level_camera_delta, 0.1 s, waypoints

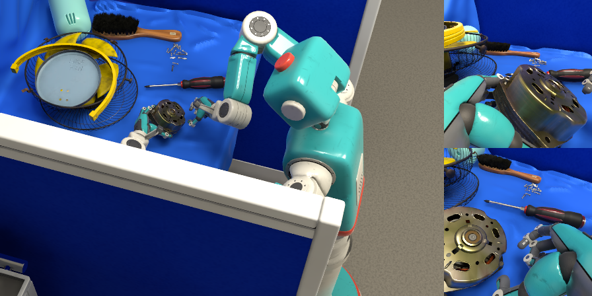R -18 1407 1106, -70 71 -5, 4 11 99, 21, tips 10 8 73, 11 50 73, 4 28 49, -6 26 43, -14 25 39. L -84 1417 1093, 69 54 49, 50 14 -86, 63, tips 10 12 79, 15 -75 79, 3 -75 81, -9 -73 79, -19 -67 69. Camera 1457, 4 81 58, 100 -4 0

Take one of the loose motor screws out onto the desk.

R498505501500500500496t501504500i500494500m500501500r500500500l500500500 L501500501500500500498t500496501i498505502m500505501r502504501l500500500
